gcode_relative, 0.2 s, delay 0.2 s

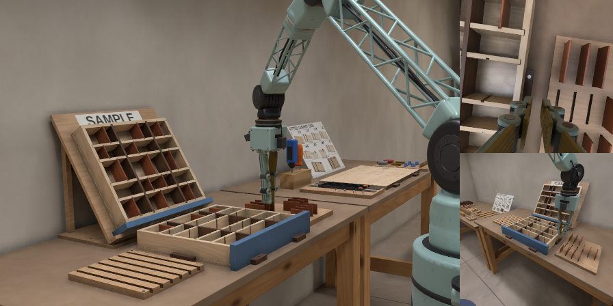R 777 -456 103, 1 0 -100, 3 -100 0, 16. Camera -177 1108 477, 58 -81 -12, -82 -58 -2

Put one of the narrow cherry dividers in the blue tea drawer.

G91 G1 X-26.3 Y-15.7 Z-4.5
